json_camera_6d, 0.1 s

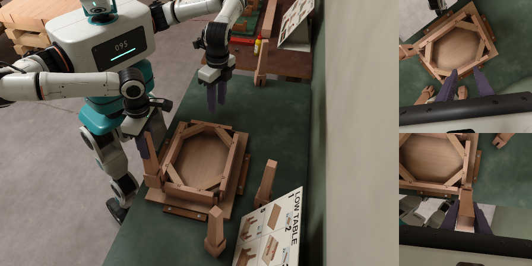R -161 53 926, 2 68 73, -29 71 -65, 32. L 58 -95 1004, 3 68 73, 63 -58 51, 41. Base. Camera 1765, -3 -68 -73
{"right": {"position": [-0.161, 0.053, 0.926], "rotation": [0.955, 0.201, -0.216, -0.294, 0.705, -0.645], "gripper": 0.032}, "left": {"position": [0.058, -0.095, 1.004], "rotation": [-0.776, -0.444, 0.448, 0.630, -0.583, 0.513], "gripper": 0.041}, "base": [0.000, 0.000, 0.000]}

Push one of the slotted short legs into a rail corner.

{"right": {"position": [-0.158, 0.049, 0.937], "rotation": [0.963, 0.180, -0.198, -0.267, 0.710, -0.651], "gripper": 0.001}, "left": {"position": [0.058, -0.094, 1.004], "rotation": [-0.776, -0.444, 0.449, 0.630, -0.583, 0.513], "gripper": 0.041}, "base": [0.000, 0.000, 0.000]}
